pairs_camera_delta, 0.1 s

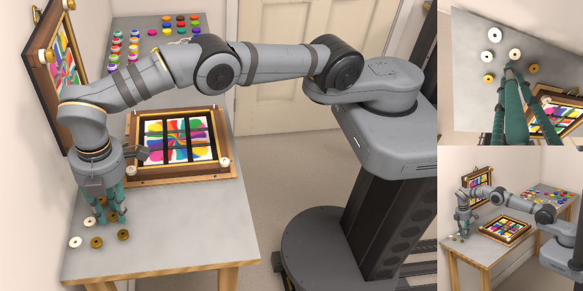R -239 154 823, -3 73 68, -92 -29 26, 33. Camera 700, 0 -72 -69

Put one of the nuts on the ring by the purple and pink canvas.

position x=+0 y=+2 z=+2 rotation rx=-0.1 ry=+0.0 rz=+0.1
